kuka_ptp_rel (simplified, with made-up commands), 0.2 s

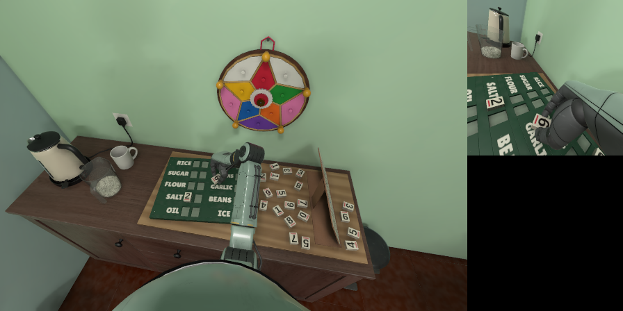R joints 25 20 94 34 -91 -30, 635 -104 87, -6 24 -97, 96 29 1, 13, tips 20 33 149, 21 77 150, 8 54 75, -13 52 68. Torso joints 674. Base. Head -16 49. Camera 105 -22 832, 63 -19 -75, -28 -96 0

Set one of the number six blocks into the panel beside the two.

PTP_REL {A1 -3.06, A2 4.73, A3 -7.57, A4 3.80, A5 -4.58, A6 -10.57}
GRIP(0.0)
